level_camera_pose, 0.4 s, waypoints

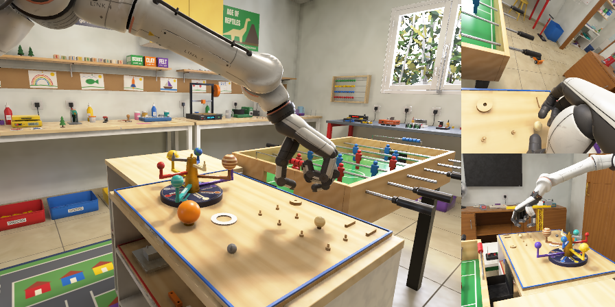R 183 230 646, -6 100 1, 100 6 -3, 20, tips 24 38 154, 24 96 157, 8 62 105, -14 57 94, -30 56 85. Base. Camera 1101, 1 21 98, 100 -2 0
R546557411494600501600506497020t500500500i500500500m500500500r500500500l500500500 B500500500

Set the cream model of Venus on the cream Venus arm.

R555568403500600501600500495020r500501500l501500500
